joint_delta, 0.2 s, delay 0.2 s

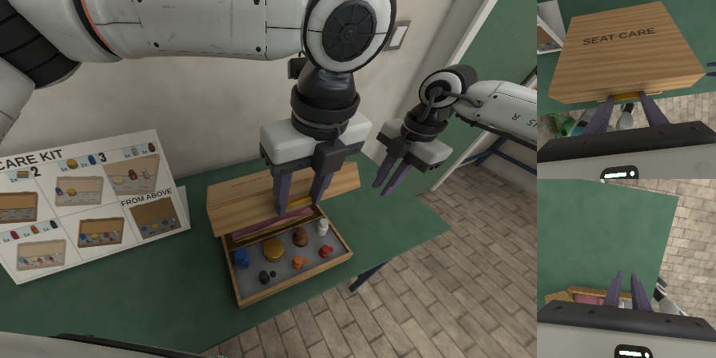R joints 91 41 -89 83 -89 92 -78, 531 -239 149, 0 0 -100, -86 -51 0, 20. L joints 112 11 -90 101 109 -92 120, 368 -10 254, 6 3 -100, 51 -86 0, 60. Torso joints 366. Base. Head 8 46. Camera 149 12 536, 69 10 -72, 14 -99 0

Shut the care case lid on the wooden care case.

R500498500498500500499500 L416458440575416598605494 B500500500 E500500
